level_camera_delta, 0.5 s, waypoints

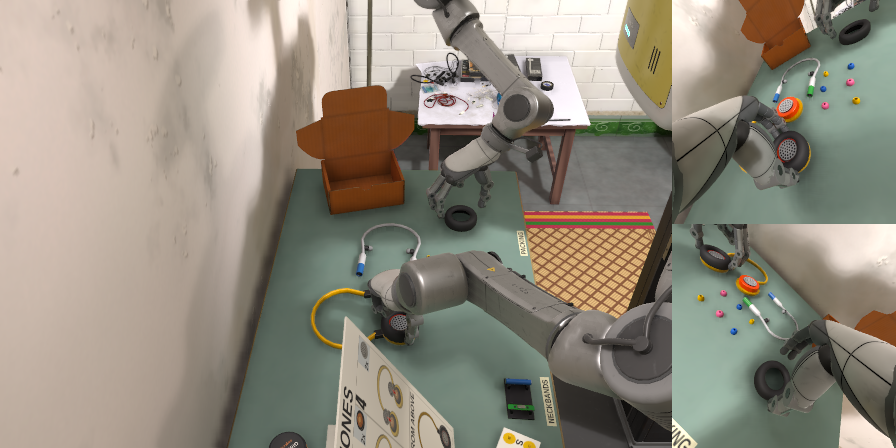R 204 845 983, 0 100 0, -99 0 -14, 73, tips 11 6 134, 26 95 135, 7 95 135, -11 44 71. L 56 857 701, 0 100 0, 46 0 -89, 58, tips 12 -12 134, 26 -86 135, 7 -85 135, -12 -46 60. Camera 887, -4 67 75, 100 6 0

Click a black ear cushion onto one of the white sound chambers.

R501524500500502500492t501503500i500495500m500495500r500500500 L500501499500502500505t499504500i500496500m500496500r500500501
